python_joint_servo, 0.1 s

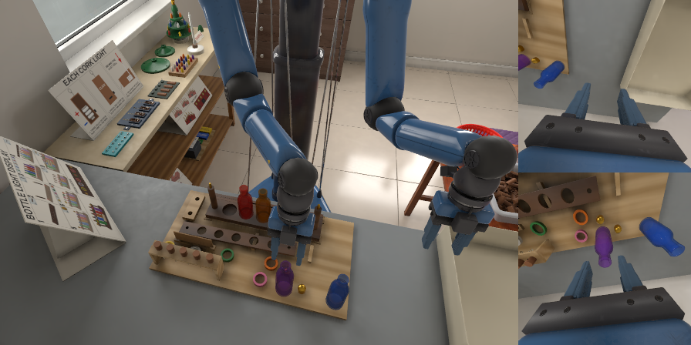R joints -36 34 62 -9 -84 36, 582 111 176, 26 0 -97, 0 100 0, 48. L joints 30 17 102 6 -108 -27, 507 432 242, 20 0 -98, 0 100 0, 50. Torso joints 774. Base. Camera 936 157 855, -65 -20 -74, -26 96 -3
right.servo_j([-0.635, 0.585, 1.090, -0.156, -1.462, 0.633])
right.gripper.move(0.048)
left.servo_j([0.516, 0.295, 1.773, 0.104, -1.885, -0.473])
left.gripper.move(0.050)
torso.move(0.774)
base.move(0.000, 0.000, 0.000)

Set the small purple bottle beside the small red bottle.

right.servo_j([-0.629, 0.604, 1.013, -0.156, -1.404, 0.635])
left.servo_j([0.515, 0.296, 1.771, 0.104, -1.884, -0.473])
